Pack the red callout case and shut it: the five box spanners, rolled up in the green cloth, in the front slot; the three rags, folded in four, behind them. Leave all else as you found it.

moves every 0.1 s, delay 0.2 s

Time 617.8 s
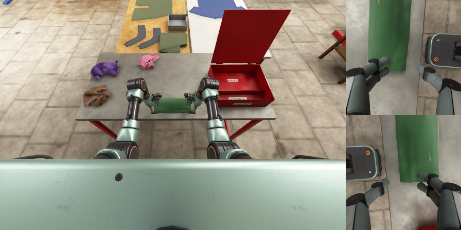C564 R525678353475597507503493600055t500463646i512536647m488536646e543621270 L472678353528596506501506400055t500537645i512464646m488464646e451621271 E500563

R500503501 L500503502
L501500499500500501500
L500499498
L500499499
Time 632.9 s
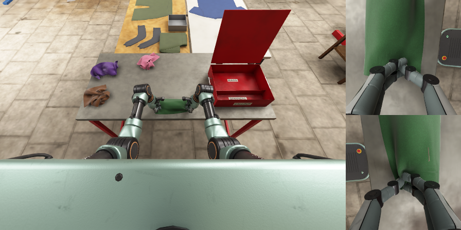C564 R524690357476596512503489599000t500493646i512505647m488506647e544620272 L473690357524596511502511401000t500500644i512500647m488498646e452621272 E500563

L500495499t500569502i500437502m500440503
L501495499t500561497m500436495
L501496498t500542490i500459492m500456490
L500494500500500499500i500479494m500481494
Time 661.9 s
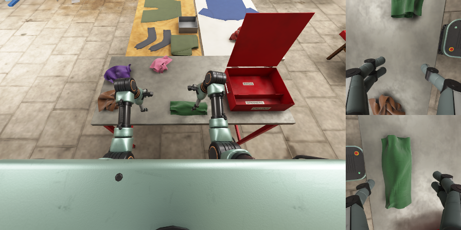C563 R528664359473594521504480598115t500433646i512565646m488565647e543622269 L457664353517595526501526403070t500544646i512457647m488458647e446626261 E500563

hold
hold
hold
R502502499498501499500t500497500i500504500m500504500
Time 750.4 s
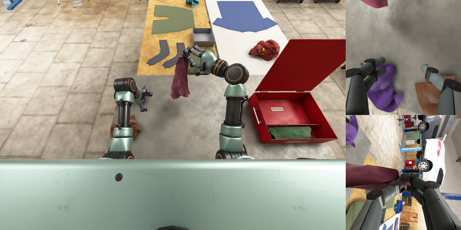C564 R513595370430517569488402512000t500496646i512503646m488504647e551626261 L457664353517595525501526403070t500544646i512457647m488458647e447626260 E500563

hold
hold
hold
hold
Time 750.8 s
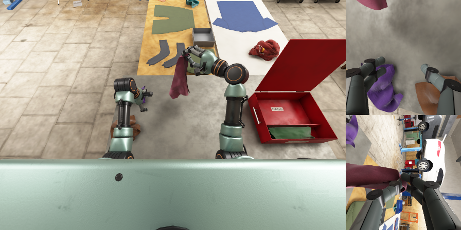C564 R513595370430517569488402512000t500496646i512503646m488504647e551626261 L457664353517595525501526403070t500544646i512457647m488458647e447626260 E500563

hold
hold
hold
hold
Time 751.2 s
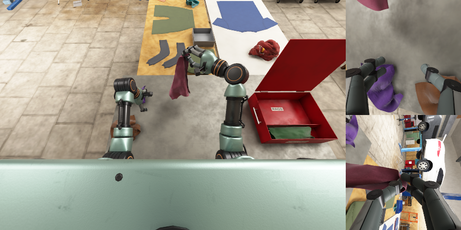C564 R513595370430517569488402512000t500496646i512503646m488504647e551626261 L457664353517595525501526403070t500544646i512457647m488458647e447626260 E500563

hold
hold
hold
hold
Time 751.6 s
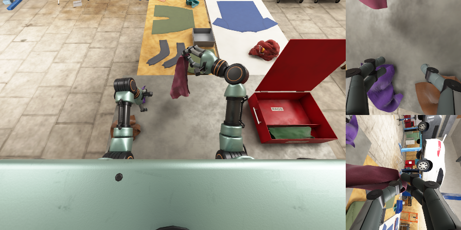C564 R513595370430517569488402512000t500496646i512503646m488504647e551626261 L457664353517595525501526403070t500544646i512457647m488458647e447626260 E500563

hold
hold
hold
hold
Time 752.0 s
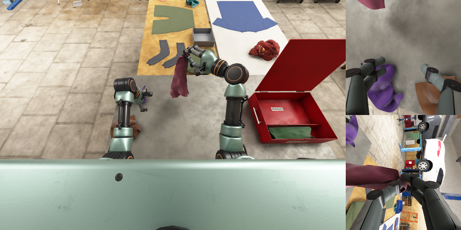C564 R513595370430517569488402512000t500496646i512503646m488504647e551626261 L457664353517595525501526403070t500544646i512457647m488458647e447626260 E500563

hold
hold
hold
hold
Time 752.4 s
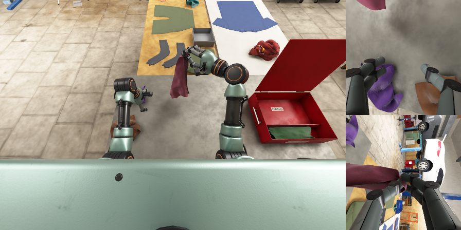C564 R513595370430517569488402512000t500496646i512503646m488504647e551626261 L457664353517595525501526403070t500544646i512457647m488458647e447626260 E500563

hold
hold
hold
hold
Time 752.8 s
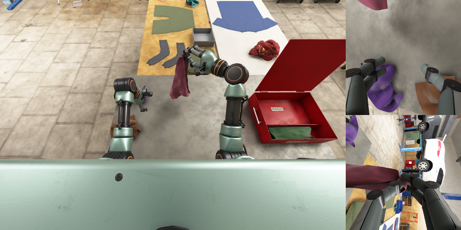C564 R513595370430517569488402512000t500496646i512503646m488504647e551626261 L457664353517595525501526403070t500544646i512457647m488458647e447626260 E500563

hold
hold
hold
hold
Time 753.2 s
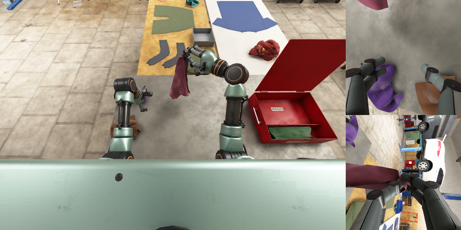C564 R513595370430517569488402512000t500496646i512503646m488504647e551626261 L457664353517595525501526403070t500544646i512457647m488458647e447626260 E500563

L502498499500500497500t500497500i500503500m500503500
L504497499500499493500t500489500i500512500m500512500
L505495500499499489500t500488500
L507494500499499485500t500489500i500512500m500511500
L507494501499499484500t500493499i500505499m500505499
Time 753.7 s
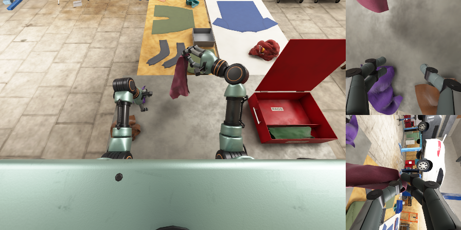C564 R513595370430517569488401512000t500496646i512503646m488504647e551626261 L459664353524594525504525403057t500538646i512463647m488464647e443626260 E500563

L508494500499499484500t500497500i500503500m500503500
L508493500500499484500t500492498i500506499m500506499
L509494500500499484500t500499500i500501500m500501500
L508494500499499484500t500501500
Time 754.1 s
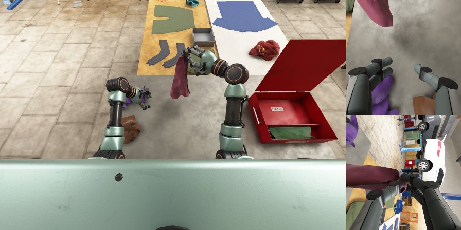C564 R513595370430517569488402512000t500496646i512503646m488504647e552626261 L463661354545586524511522403041t500529646i512471647m488471647e435626261 E500563

L508494500499499484500
L508494500500499484500
L508495500500499484500
L509495500499499484500
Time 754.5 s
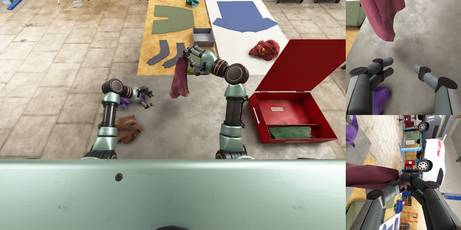C564 R513595370430517569488402512000t500496646i512503646m488504647e552626261 L467659354563574524517517403039t500528645i512472646m488473646e429626261 E500563

L509494500499499485500
L509494500499499484500
L509494500499498484500
L509495500500498484500
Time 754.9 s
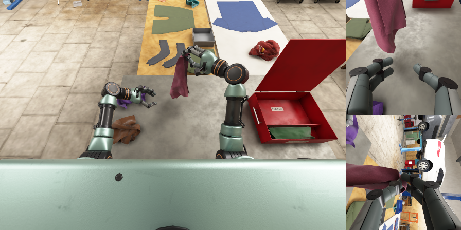C564 R513595370430517569488402512000t500496646i512503646m488504647e552626261 L471656355579557524522511403039t500529645i512472646m488472646e426625261 E500563

L509495500500499485500
L508495500499499486500
L507495500499499488500
L506497499500499490500
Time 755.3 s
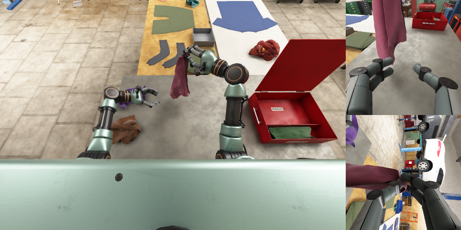C564 R513595370430517569488402512000t500496646i512503646m488504647e552626261 L475654355589538526526504403039t500529645i512472646m488472646e426625261 E500563

L504497499500500493500
L502498499
hold
hold
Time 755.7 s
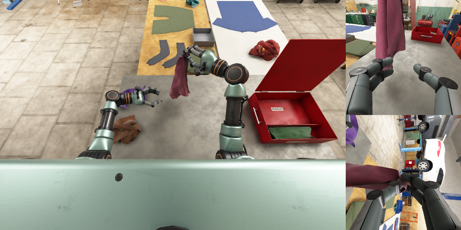C564 R513595370430517569488402512000t500496646i512503646m488504647e552626261 L477653355593526526527500404039t500529645i512472646m488472646e426625261 E500563

L501499503
L502499508
L504499513500500501500i500501500
L505499515500500502500i500500501
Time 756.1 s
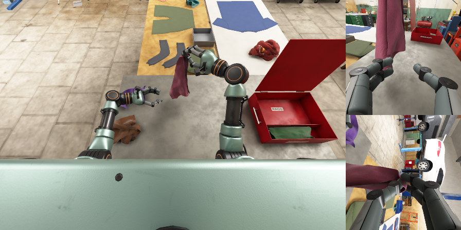C564 R513595370430517569488402512000t500496646i512503646m488504647e552626261 L477653357593526526527500404039t500529645i512472646m488472646e427624264 E500563

L507498515500500502500t500496500i500503500m500503500
L508499514t500500501i500501500m500500501
L508499513500499502500t500496499i500503499m500503499
L509499511t500501500i500501500m500501500
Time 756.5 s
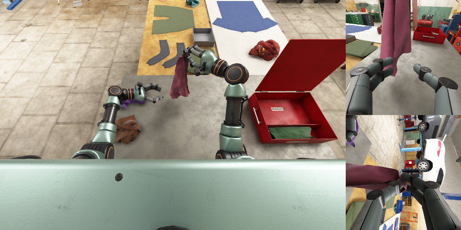C564 R513595370430517569488402512000t500496646i512503646m488504647e552626261 L480653363593528525526500404036t500527645i512473647m488473646e430622270 E500563

L510499509499500501500t500501500
L511500506499500502500t500500501
L512499505
L513500503t500499500
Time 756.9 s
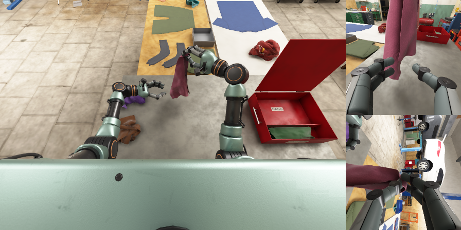C564 R513595370430517569488402512000t500496646i512503646m488504647e551626261 L484653368592530526527500404035t500527645i512474647m488474647e433620275 E500563

L514500503i500501500m500501500
L515501502t500498500
L516501501t500499500i500501500m500501500
L515500499
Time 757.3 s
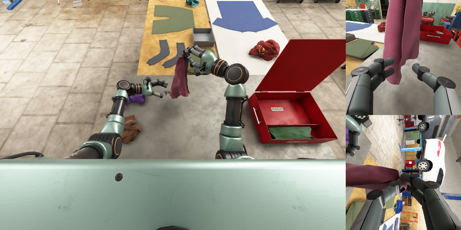C564 R513595370430517569488402512000t500496646i512503646m488504647e551626261 L489653370592531526527500404034t500526646i512475647m488475647e437619277 E500563

L514499498i500501500m500501500
L512499498t500499500
L509499498i500502500m500501500
L506499498m500501500
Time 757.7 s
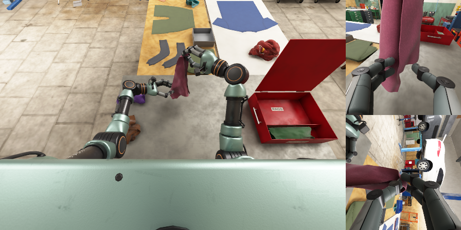C564 R513595370430517569488402512000t500496646i512503646m488504647e551626261 L496654370591531526527500404032t500525646i512476647m488476647e441619277 E500563

Li500501500
hold
L500499499t500498500i500503500m500503500
Lt500495498i500503499m500503499
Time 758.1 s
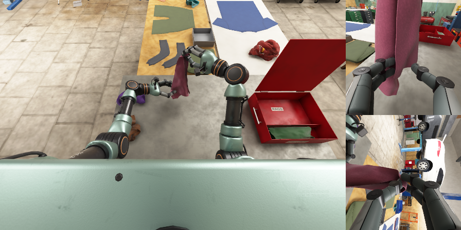C564 R513595370430517569488402512000t500496646i512503646m488504647e551626261 L498654370591531526527500404030t500524646i512477647m488477646e442619277 E500563

Lt500498500i500502500m500502500
Lt500495498i500503499m500503499
Lt500498501i500502501m500502501
Lt500496499i500503499m500503499
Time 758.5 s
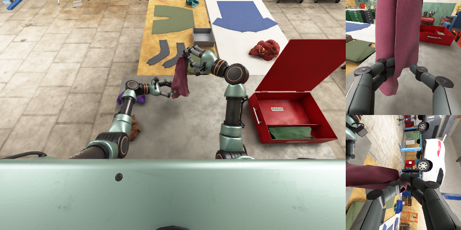C564 R513595370430517569488402512000t500496646i512503646m488504647e551626261 L498654370591531526527500404024t500521645i512479646m488479646e442619277 E500563

Lt500489496i500509497m500509497
Lt500498500i500502500m500502500
Lt500495498i500504499m500504499
Lt500504502i500497501m500497501
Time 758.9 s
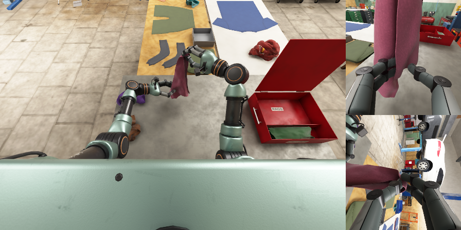C564 R513595370430517569488402512000t500496646i512503646m488504647e551626261 L498654370591531526527500404010t500513643i512485645m488485645e442619277 E500563

Lt500496499i500504499m500504499
Lt500491497i500507498m500507498
Lt500489496i500509498m500509498
Lt500493498
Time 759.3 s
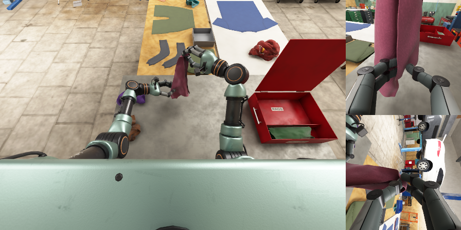C564 R513595370430517569488402512000t500496646i512503646m488504647e551626261 L498654370591531526527500404008t500512643i512487645m488486645e442619277 E500563

hold
Lt500498500
Lt500497499i500504499m500504499
Lt500492497i500508498m500507498
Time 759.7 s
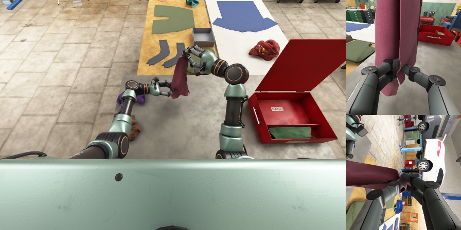C564 R513595370430517569488402512000t500496646i512503646m488504647e551626261 L498654370591531526527500404000t500505641i512492644m488492644e442619277 E500563

Lt500489495i500510496m500510496
Lt500485492i500513494m500513494
Lt500484491i500514493m500514494
hold
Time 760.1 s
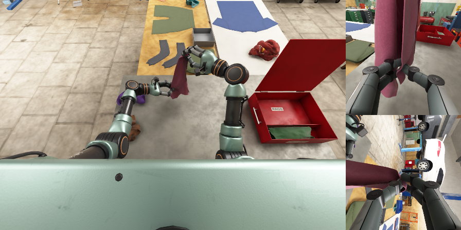C564 R513595370430517569488402512000t500496646i512503646m488504647e551626261 L498654370591531526527500404000t500504642i512493644m488493644e442619277 E500563

hold
hold
hold
hold
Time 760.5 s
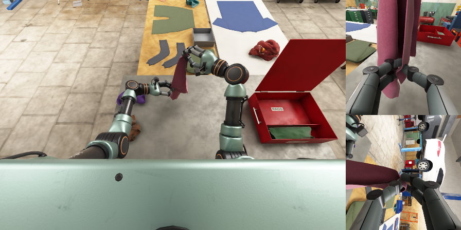C564 R513595370430517569488402512000t500496646i512503646m488504647e551626261 L498654370591531526527500404000t500503642i512494644m488494644e442619277 E500563

hold
hold
hold
hold
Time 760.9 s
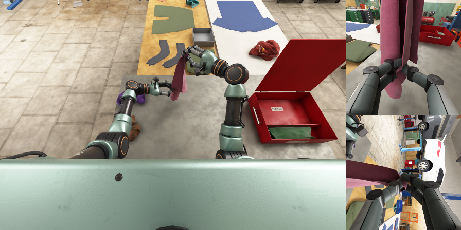C564 R513595370430517569488402512000t500496646i512503646m488504647e551626261 L498654370591531526527500404000t500503642i512494644m488494644e442619277 E500563

hold
hold
hold
R501498498 L500499498
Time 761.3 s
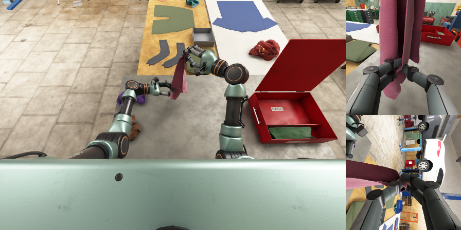C564 R513595370430517569488402512000t500496646i512503646m488504647e551626261 L498654370591531526527500404000t500503642i512494644m488494644e442619277 E500563

R503498497499500499500 L498496494
R505497496498500498500 L495493488499499501500
R508496495497501497500 L492489482498498502500
R510495494496502496500 L490486478498498503500
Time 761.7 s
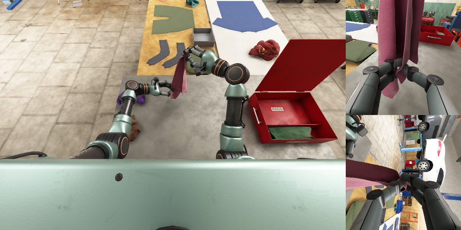C564 R513595370430519569487402513000t500496646i512503646m488504647e553625261 L497653369591531526527500404000t500503642i512494644m488494644e441621273 E500563

R511496493495502496500 L490484476498499503500
R510497493495502496500 L490484477498498502500
R510498494495502496500 L491484478498498502500
R510499493495502496500 L491484478498498503500
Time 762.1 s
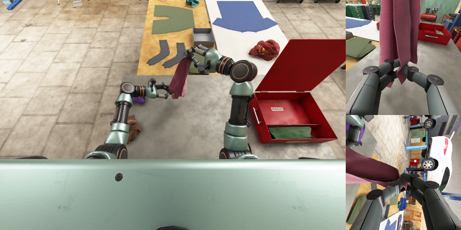C564 R518594368433527569482404520000t500496646i512503646m488504648e557625263 L493647360589536528530498405000t500503642i512494644m488494644e440626263 E500563

R509501493495502496500 L491484478498498503500
R509501492495502496500 L492484477498499502500
R508502492495502496500 L493484478498499502500
R507503492495502495500 L493484479498498502500
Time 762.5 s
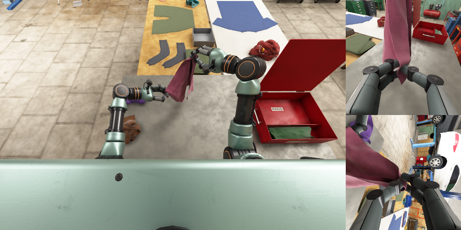C564 R522594365437536569477407528000t500496646i512503647m488504648e560625264 L489641351586541530534497406000t500503642i512494644m488494644e437628253 E500563

R507505492495502495500t500525484 L493484478498498503500
R507505492496502496500 L493485479498498503500
R507507492495502496500 L493485479498498503500
R507508491495502496500 L494486479498499502500
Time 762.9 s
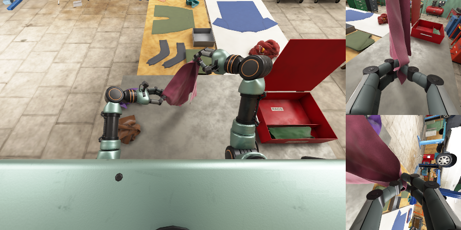C564 R525597362442545568472411536000t500497646i512503647m488504647e561625265 L486634342584545531537495407000t500503642i512494644m488494644e435629246 E500563

R506509491495502496500 L495486479498499502500
R505510491495502496500 L495486480497498503500
R504511491495502496500 L495486480497498503500m500513494
R505512491495502495500 L496487480498498502500
